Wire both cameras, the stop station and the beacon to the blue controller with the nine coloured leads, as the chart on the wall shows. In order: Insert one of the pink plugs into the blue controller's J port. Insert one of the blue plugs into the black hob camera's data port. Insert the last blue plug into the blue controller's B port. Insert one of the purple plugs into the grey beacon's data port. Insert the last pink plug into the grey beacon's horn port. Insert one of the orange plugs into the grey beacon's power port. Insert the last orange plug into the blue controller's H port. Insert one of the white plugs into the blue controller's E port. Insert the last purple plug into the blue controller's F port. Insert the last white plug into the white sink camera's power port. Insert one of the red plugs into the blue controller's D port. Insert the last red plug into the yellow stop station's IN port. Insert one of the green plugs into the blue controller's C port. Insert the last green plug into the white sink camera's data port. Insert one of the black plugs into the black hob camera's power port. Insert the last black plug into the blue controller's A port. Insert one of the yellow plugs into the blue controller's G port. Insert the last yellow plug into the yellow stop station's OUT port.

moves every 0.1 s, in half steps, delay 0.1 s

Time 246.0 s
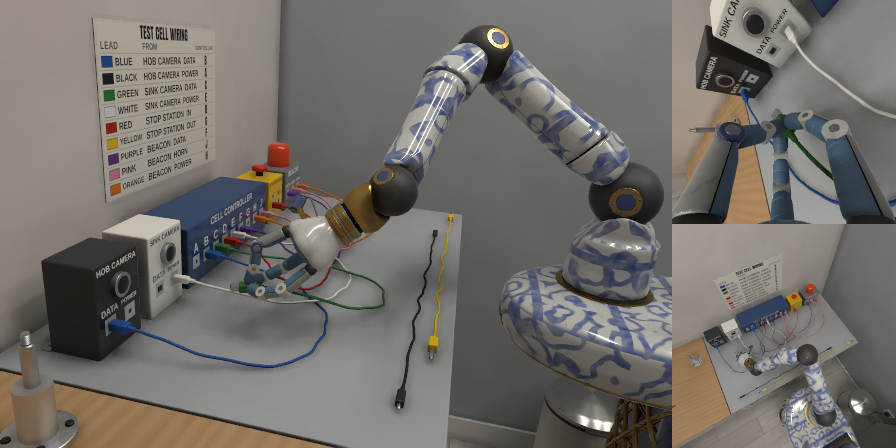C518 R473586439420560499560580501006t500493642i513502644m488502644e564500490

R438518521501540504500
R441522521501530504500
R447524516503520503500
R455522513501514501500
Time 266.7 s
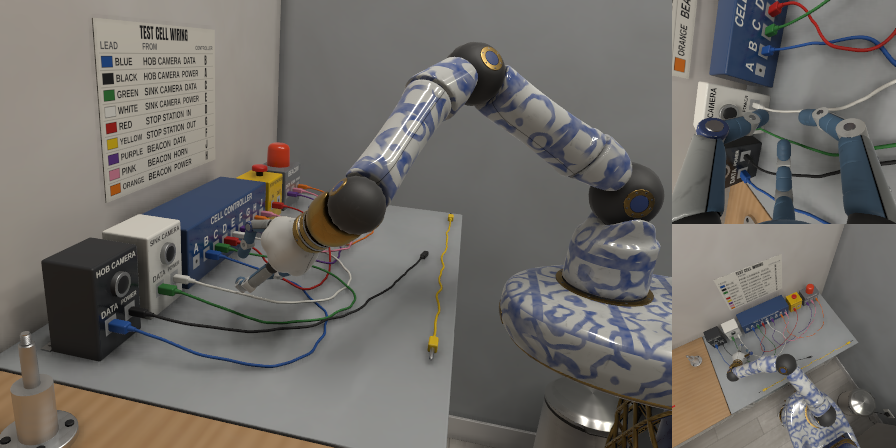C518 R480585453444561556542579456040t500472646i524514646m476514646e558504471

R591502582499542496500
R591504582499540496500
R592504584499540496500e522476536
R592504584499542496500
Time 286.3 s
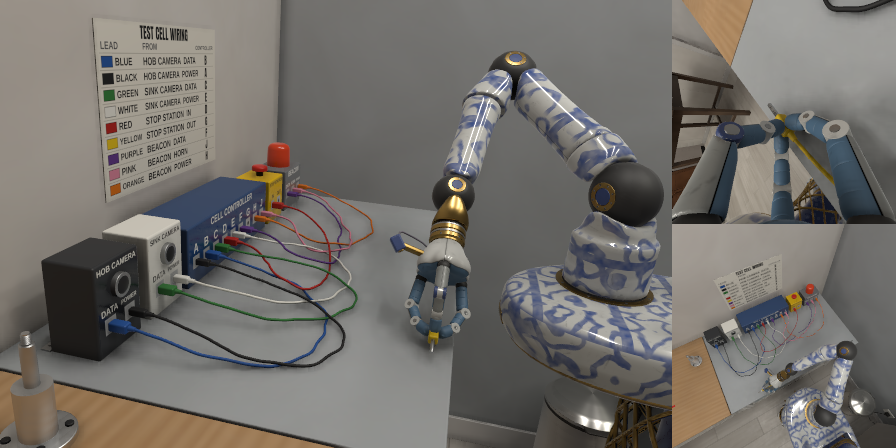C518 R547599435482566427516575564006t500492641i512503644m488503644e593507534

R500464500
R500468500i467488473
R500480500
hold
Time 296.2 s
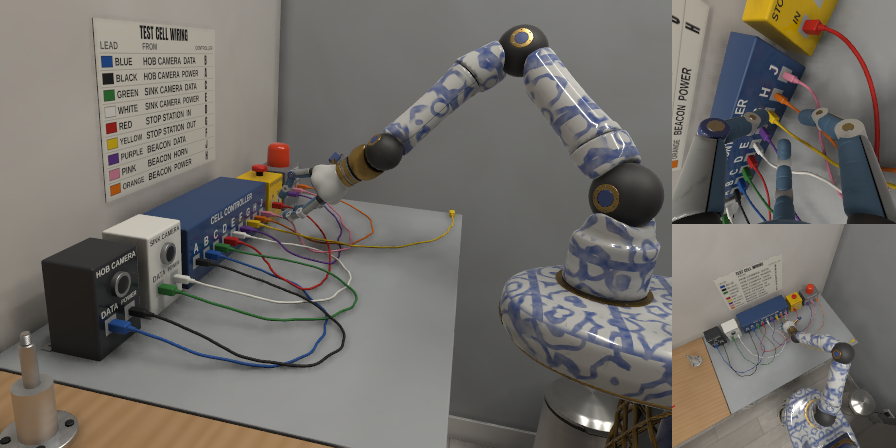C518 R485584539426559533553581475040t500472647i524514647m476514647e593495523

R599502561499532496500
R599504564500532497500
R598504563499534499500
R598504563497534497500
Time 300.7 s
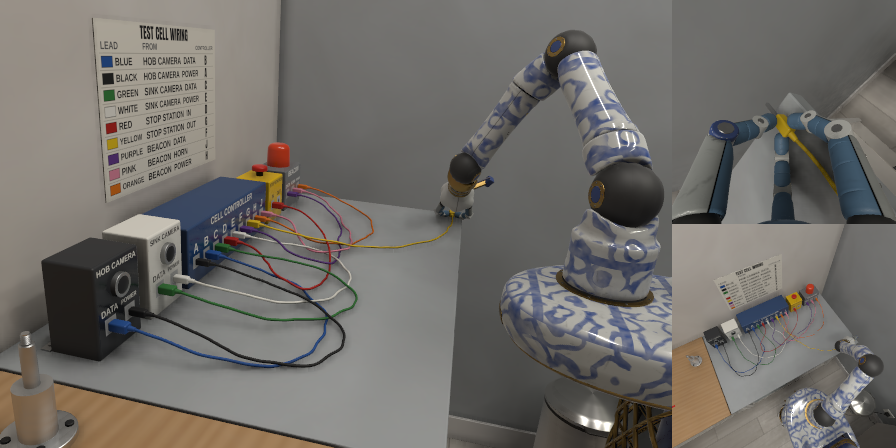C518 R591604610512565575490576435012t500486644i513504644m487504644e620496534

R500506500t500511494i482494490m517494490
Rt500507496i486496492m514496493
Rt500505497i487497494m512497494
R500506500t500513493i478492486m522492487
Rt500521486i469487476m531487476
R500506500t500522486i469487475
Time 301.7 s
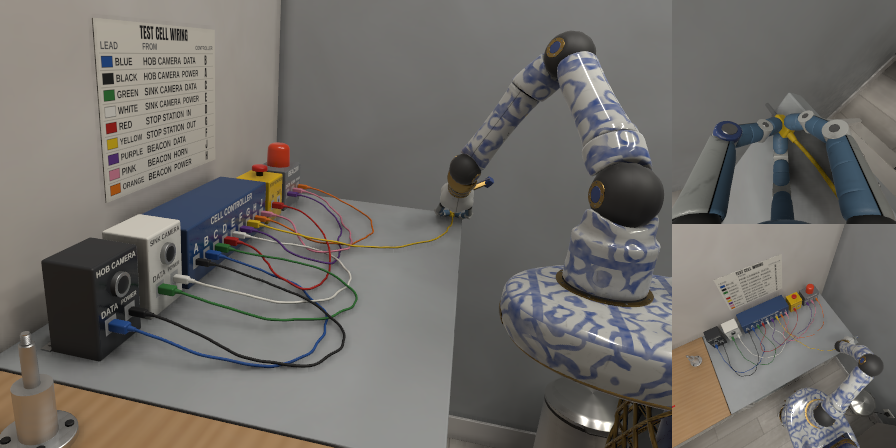C518 R591604610512565575490576436008t500489643i512502643m488502643e620496535

R499492499
R500486500t500517488i468488474m532488475
R500480500
R500472500
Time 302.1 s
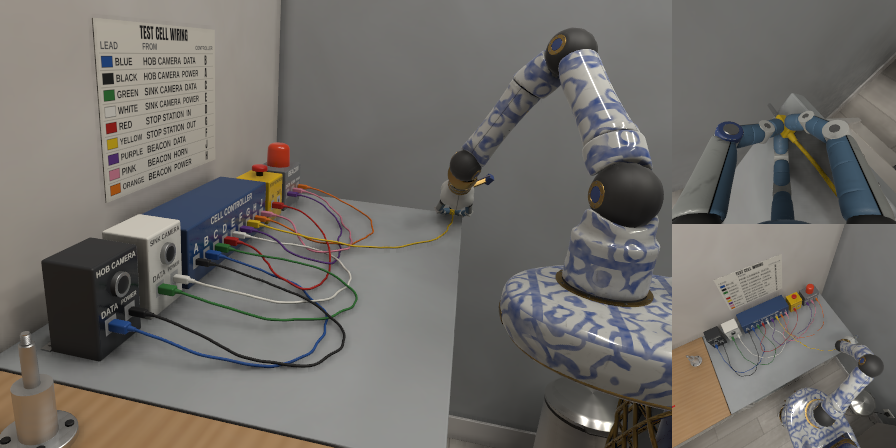C518 R591601610512565575490576435007t500491641i512503643m488503643e620494533

R500464500
R500460500t500516490i467488474m532488474
R500462500
R500474500
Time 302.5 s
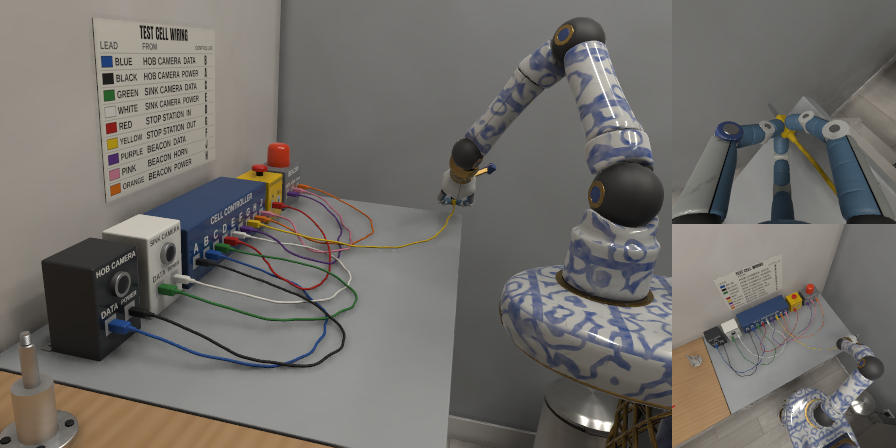C518 R591593610512566575490576435006t500492641i512503643m488503643e621489527

hold
hold
Rt500515491i467488473m533488473
hold
R493492498500494500500
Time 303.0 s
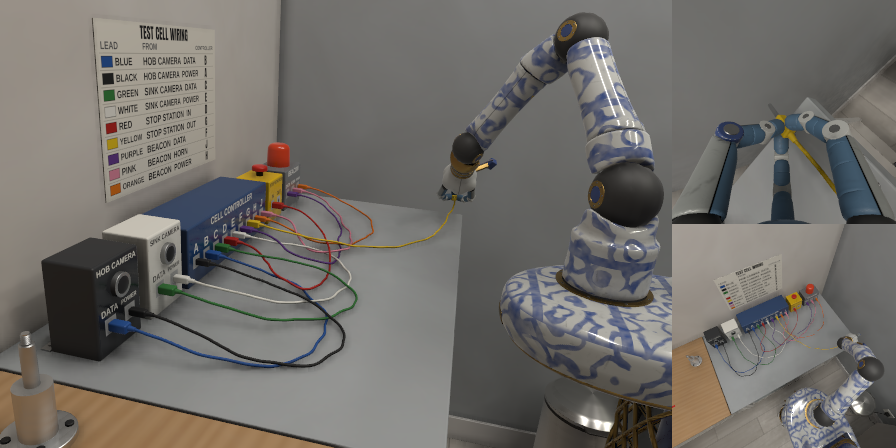C518 R591591610512566575490575435006t500492641i512503643m488503643e621488527

R482482492500486500500
R465474486503476500500t500514491i466488472
R444476480503466500500
R425482474501460501500m534489472
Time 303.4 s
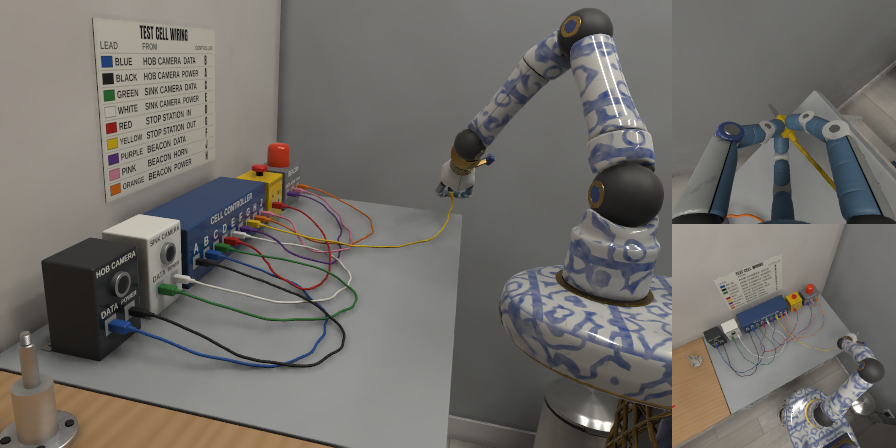C518 R587588608504565576497576435006t500492642i512503643m488503643e622485524

R411492468501456501500e507498499
R402496467503454500500
R400498467504452502500
R398498466503452503500t500513492i465489471
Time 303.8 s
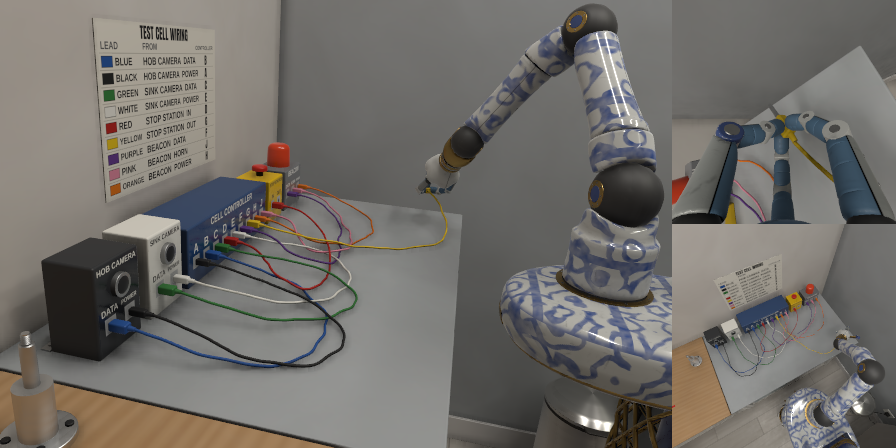C518 R565586601477563574520577440006t500492642i512503643m488503643e622485523

R398500466501452504500
R400500467501452504500
R400502467503452503500t500512493m535488471
R398502468503452503500i465489470
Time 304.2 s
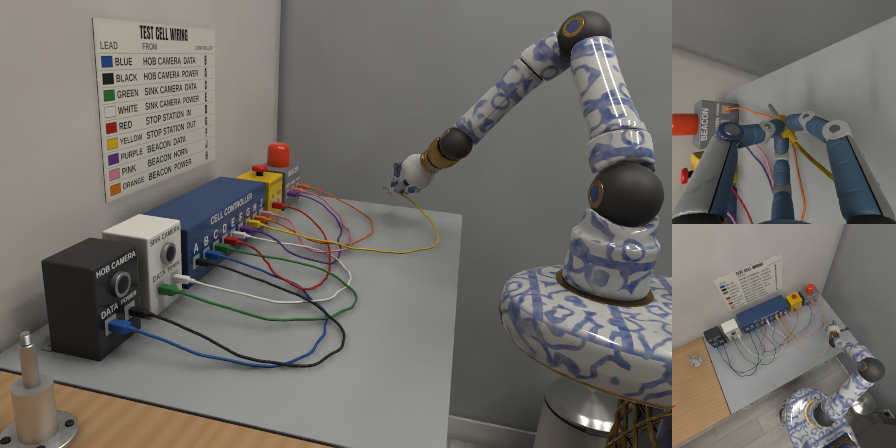C518 R543586594452562562538578451006t500492642i512503643m488503643e622489528

R398504468501452504500
R398504468500452506500
R398504468501452504500i464489470m535489470
R405508473501456504500
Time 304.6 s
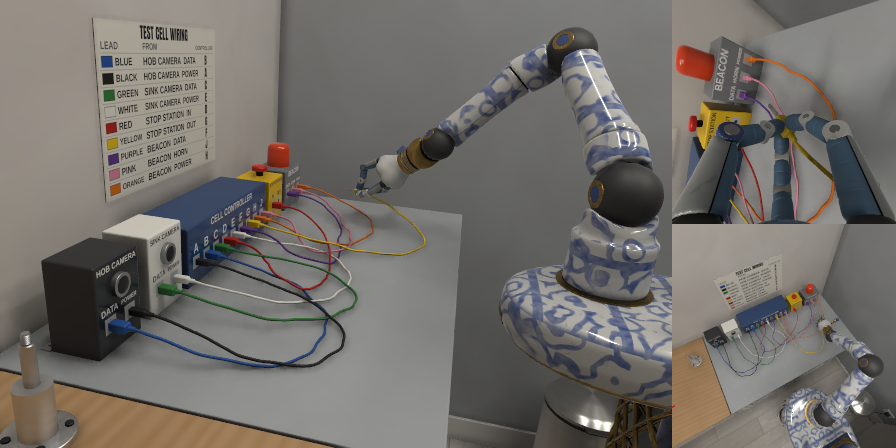C518 R520587587433561543551580467006t500492642i512503643m488503643e619498536

R412512477501462504500t500511494
R426516487501470504500i464489469
R438520494500478503500m536489470
R449522500500484503500
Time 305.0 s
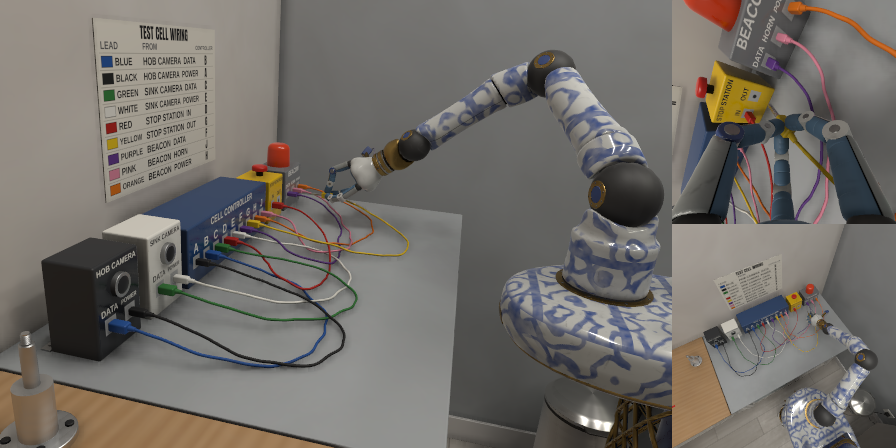C518 R502590582423559524556581482006t500492642i512503643m488503643e612509543

R457522504500488503500m536489469
R470516503500492503500
Rt500510494
Rm536489470
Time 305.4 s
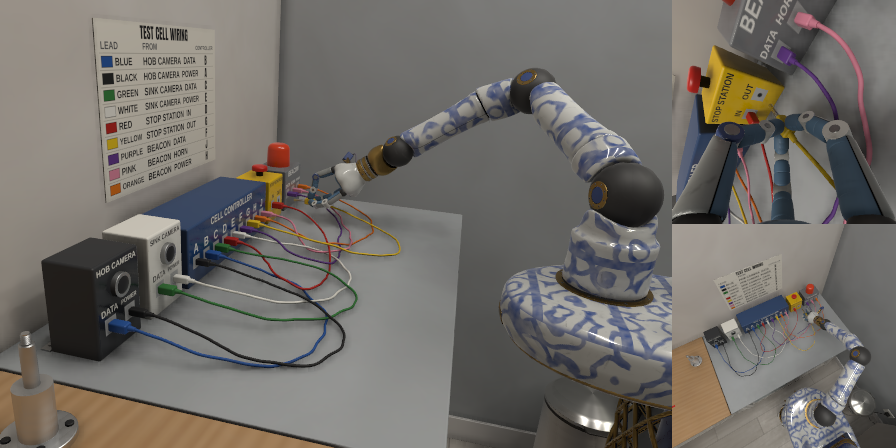C518 R494594582421558518557581487006t500492642i512503643m488503643e609516545

hold
Rt500510495
R492500500m536489469
R480502499500502500500t500509495
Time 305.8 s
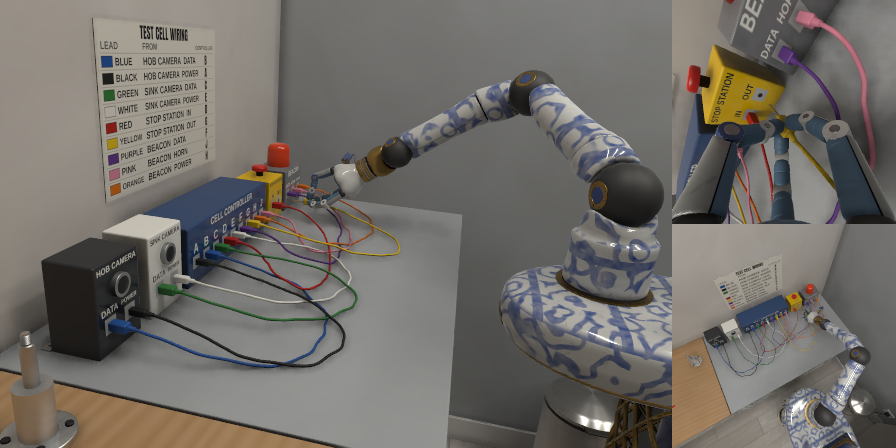C518 R494593582421558518556581487007t500492642i512503643m488503643e608516545

R472504499
R468504497500502500500i463490468
R472504499501502501500
R479502500i463490469
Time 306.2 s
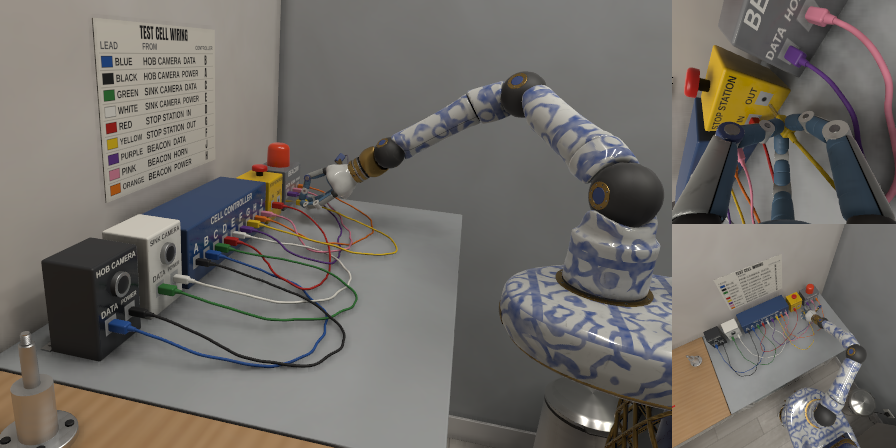C518 R488594582421558519556581486007t500491642i512503643m488503643e603517544

R483500502
R487498504t500508495m536490469
R489500502t500508496
R491500502500502500500
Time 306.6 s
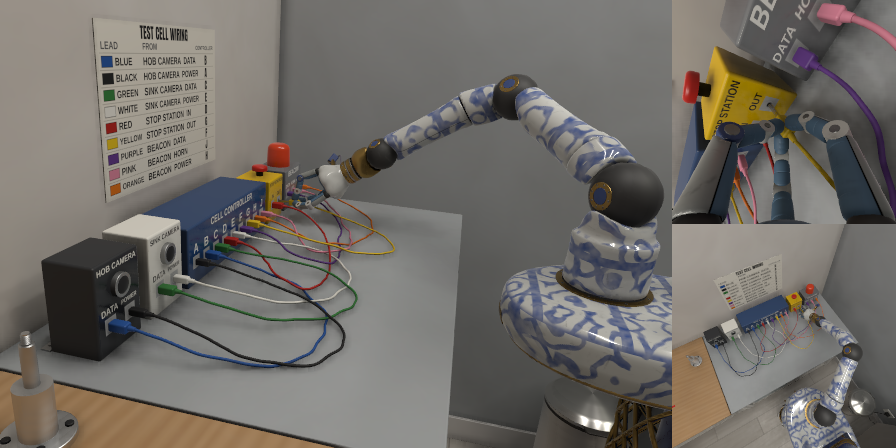C518 R484594583420557519556582486007t500492642i512503643m488503643e600519543

R493500501
hold
Rt500508496
Ri463490468
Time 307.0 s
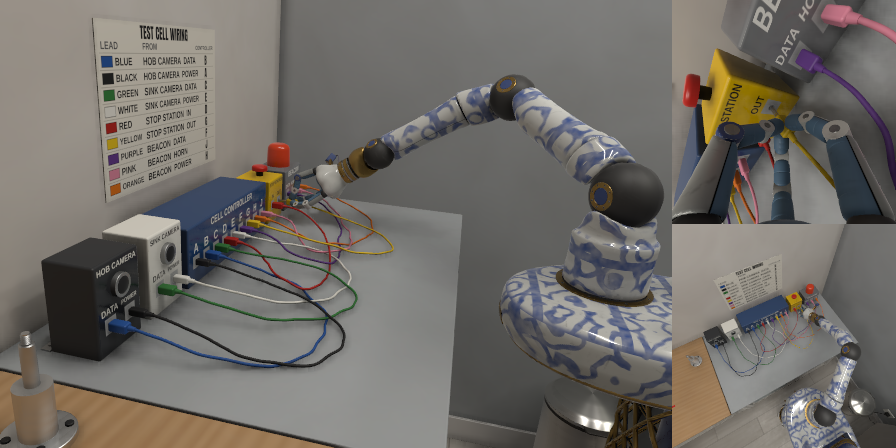C518 R483594583421557520556582486007t500491642i512503643m488503643e598519543

hold
R497500500t500507496
R493500501
R490500504t500507497i463491469
R490500504
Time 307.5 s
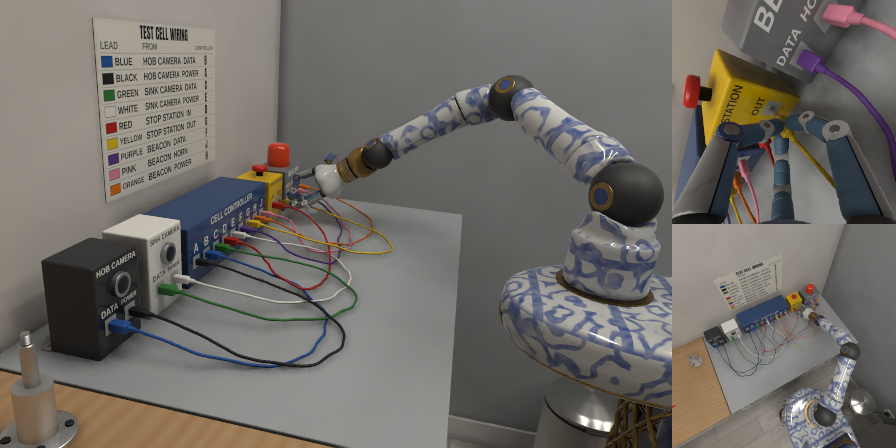C518 R482594583421557520556582486007t500491642i512503643m488503643e597519543

R487500504t500506497m536491470
R486502505
R490502504
R493500501i463491469
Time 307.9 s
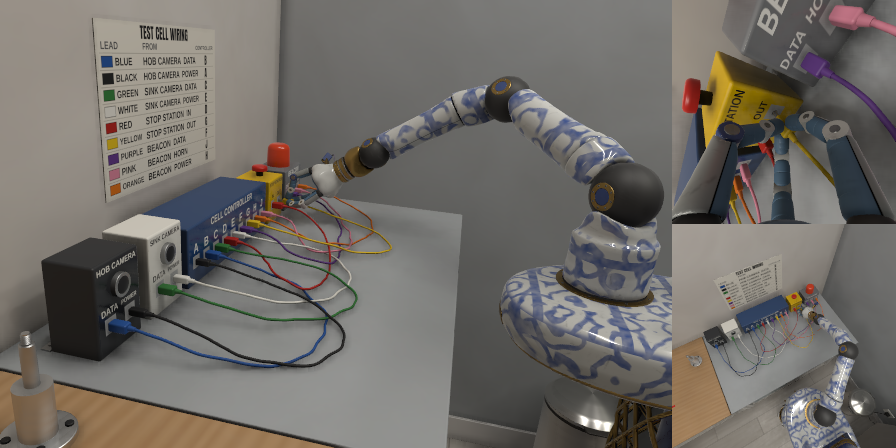C518 R480594584421557520556582486007t500492642i512503643m488504643e595520542

Rt500505498
hold
hold
R489500502
R483500505
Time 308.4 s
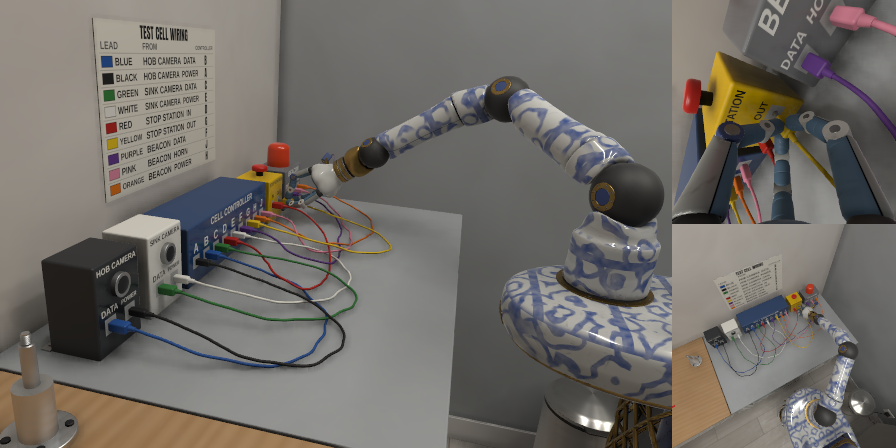C518 R480594584421558520556582486007t500492642i512504643m488504643e595520542

R480500505i463491469
R478500506t500503499
R483500505
R486500505m537490469
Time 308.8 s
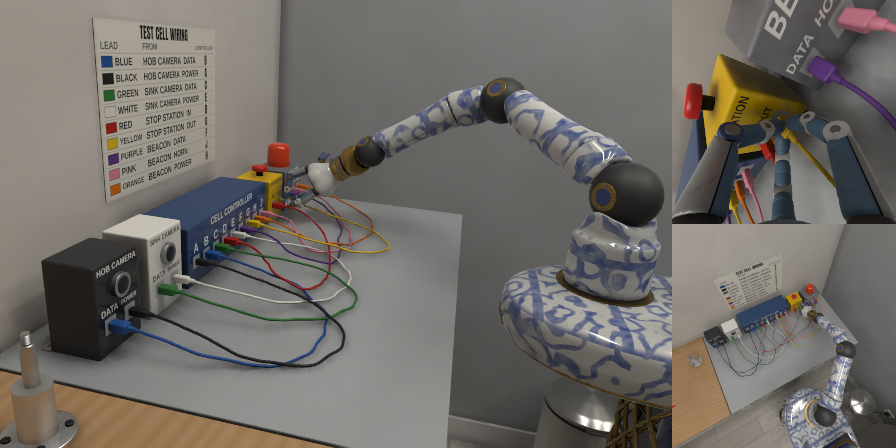C518 R477594584421558520556582486007t500492642i512504644m488505643e592521541

R487502504
R487504504
R484504504t500502499i463491468
Rt500517487i469485475m531484475
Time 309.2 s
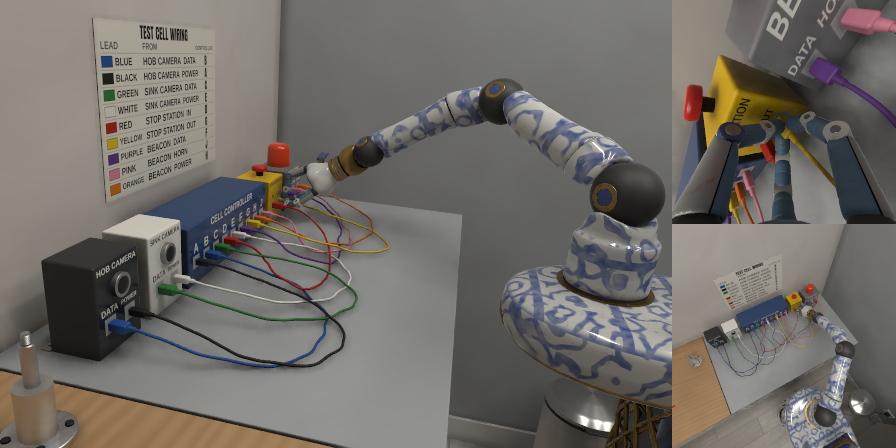C518 R477594585421558520556582486007t500492642i512505643m488505643e591521541

R484504504
hold
Rt500515489
hold
R487504504
R494502503
R503502500t500511493i476488483m524488483
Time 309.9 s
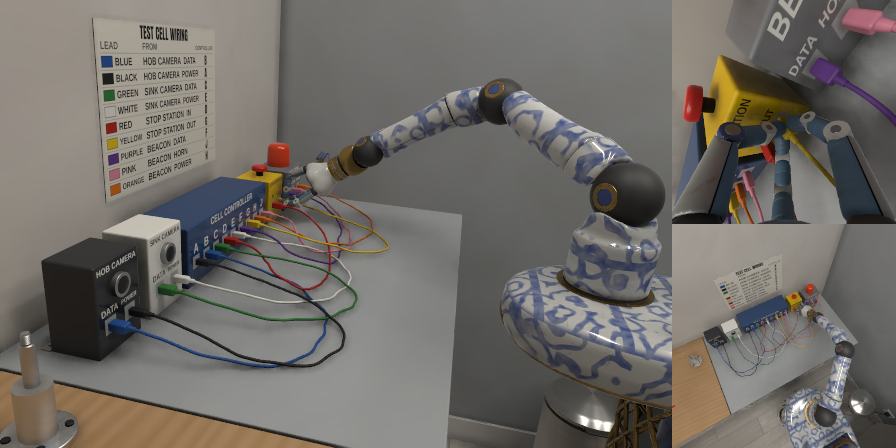C518 R477594585421558520556582486006t500494640i512504643m488505643e591521541

Rt500504497i491496495m509496495
R500500500t500500499i500501500m500501500
R503494500t500500499i500501500m500501500
R509490498t500501500
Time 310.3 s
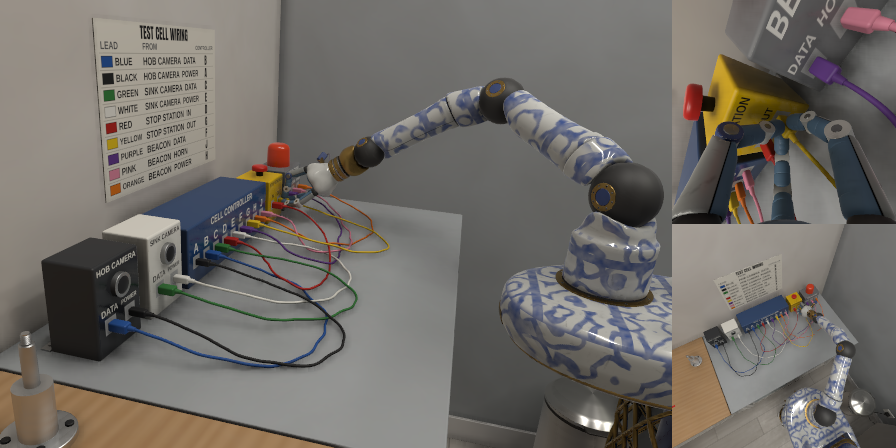C518 R477594584421557520556582486009t500493640i514505644m486505644e592520541

R519482497t500499500i499500499m500500499
R527476494t500496501i502502500m498502500
R531474493i503502499m497502499
R530478491t500492503i504504501m496504501
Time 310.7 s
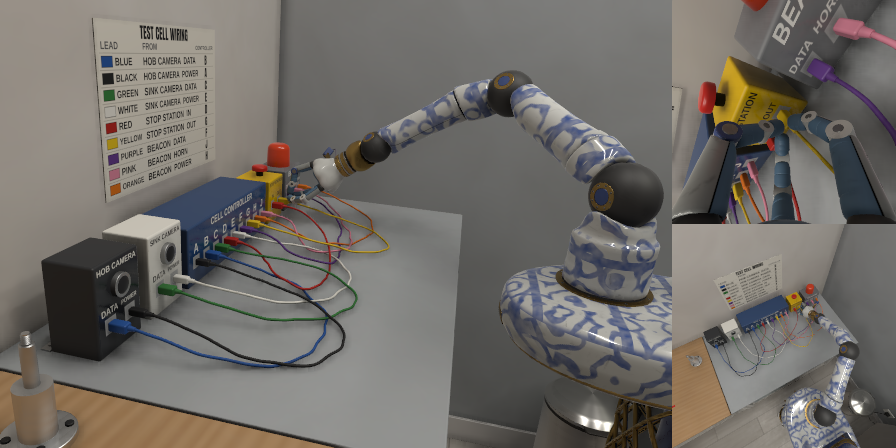C518 R483589583421557520555582486013t500490641i515506644m484507644e598515541

R519486497t500490504i504504502m496504502
Rt500490504i504504502
R500500500t500492503i503503502m498503502
hold
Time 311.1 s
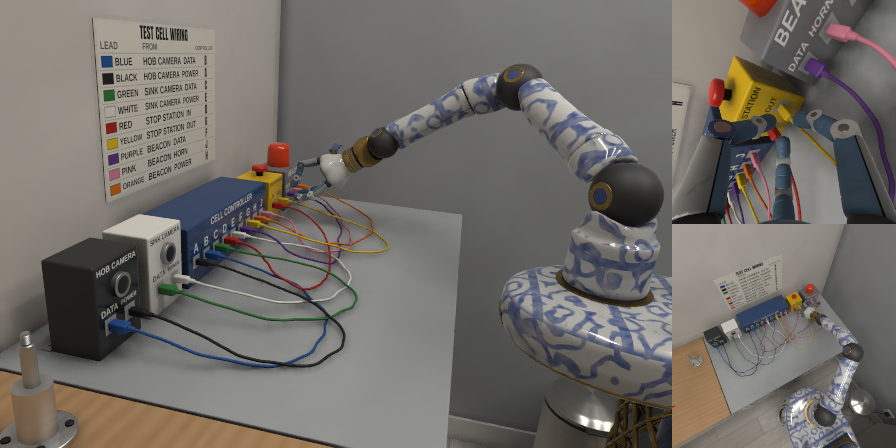C518 R485588583421557520556582486027t500479645i519511646m481510646e600513541

R503496500t500494501i504503501m496503501
R506482500t500490501i508505501m492505501
R513464496500498497500t500486500i512507500m487507500
R526448493500498494500t500483500i515509500m485509500
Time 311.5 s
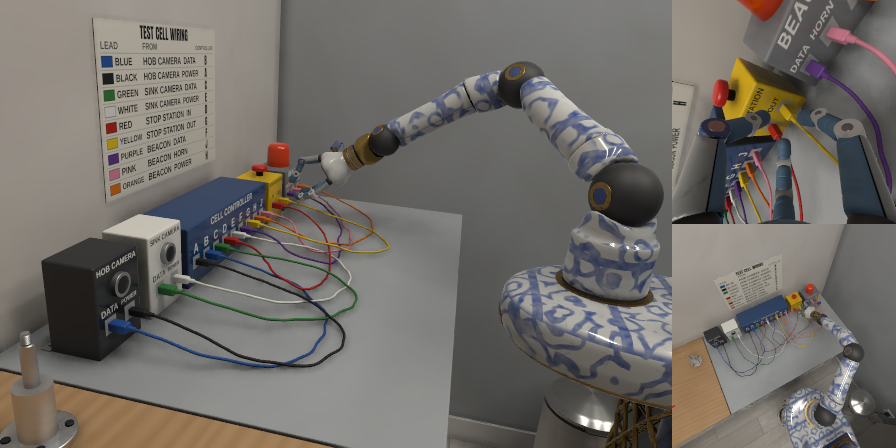C518 R486585583421558520556582486040t500471646i524514647m476514647e601512540

R542438489498500491500t500488500
R560440486495500486500i507504500m493504500e525426453
R574446484494500478500e524424443
R582452483494498473500e520426436
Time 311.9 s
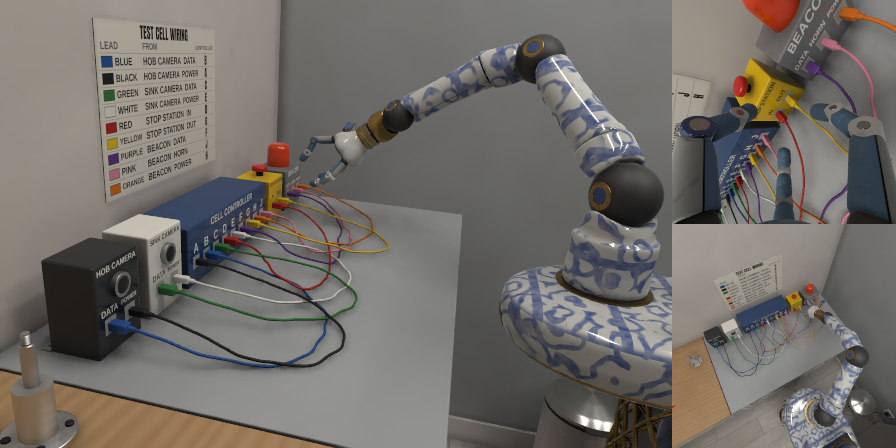C518 R499572579427566518564575484069t500457646i537521647m463521647e607494530

R584454480493498471500e517434436
R583456478493500471500e517444439
R580458481493500471500
R570464485493498474500
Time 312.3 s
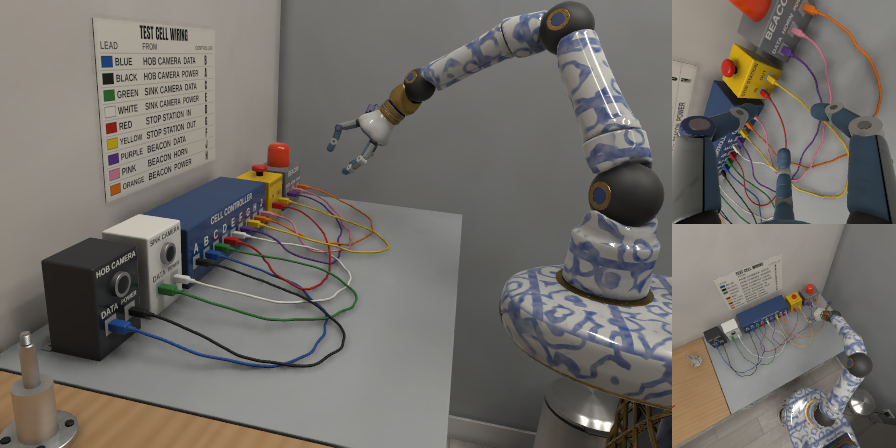C518 R515563575439578516576563481070t500457646i537521647m463521647e610484520

R559468487494498478500
R546476491496500484500
R531484493498500489500
R516492496
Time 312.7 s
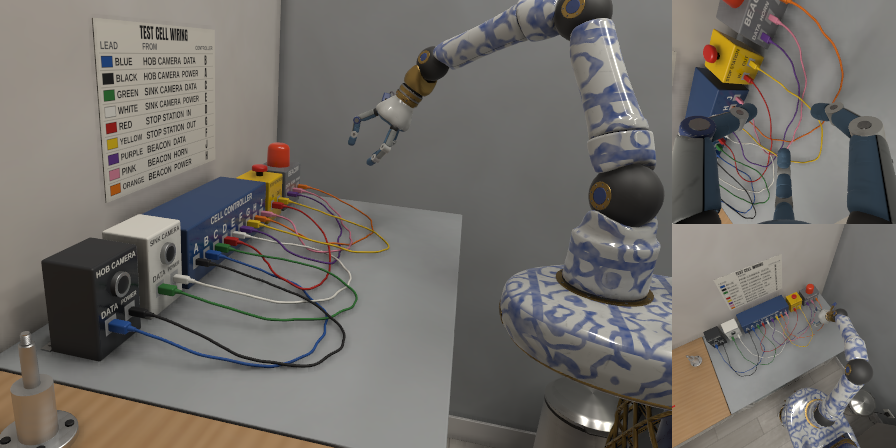C518 R527557572450586513583551480070t500457646i537521647m463521647e613478510

R504498499499500496500
hold
hold
hold
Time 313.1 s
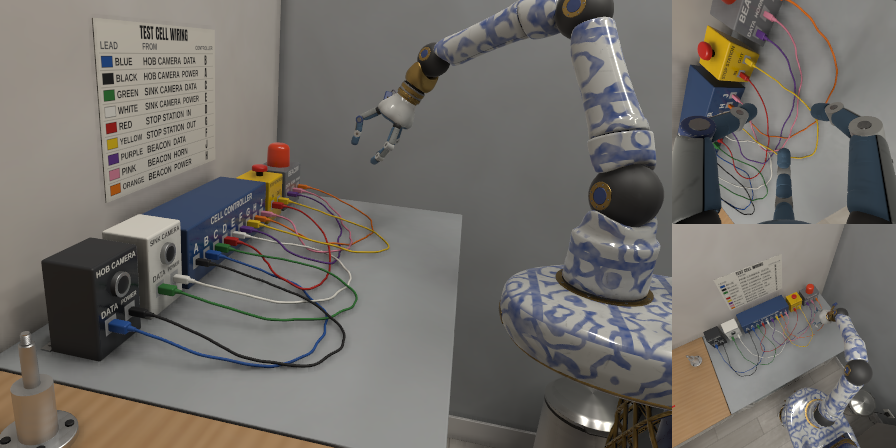C518 R528557572452587512584550479070t500457646i537521647m463521647e613478510

hold
hold
hold
hold
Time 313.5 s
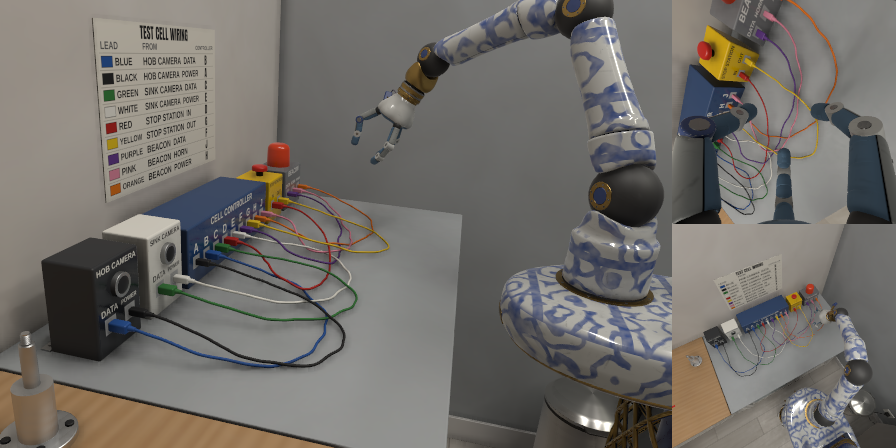C518 R528557572452587512584550479070t500457646i537521647m463521647e613478510

hold
hold
hold
hold
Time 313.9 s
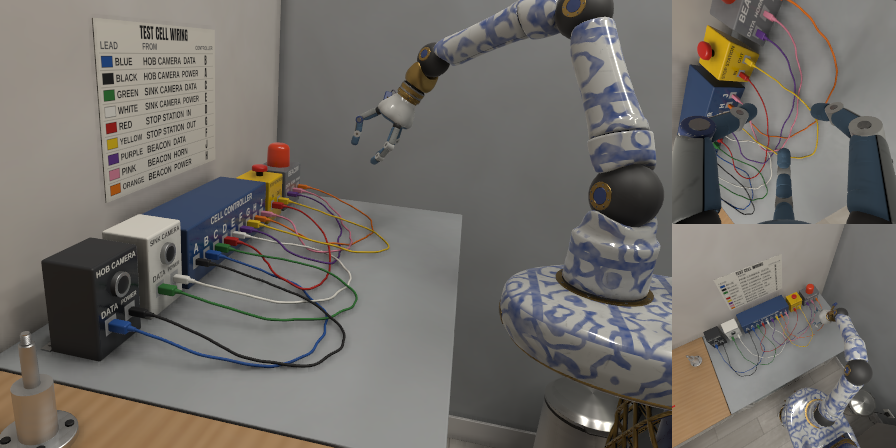C518 R528557572452587512584550479070t500457646i537521647m463521647e613478510

done
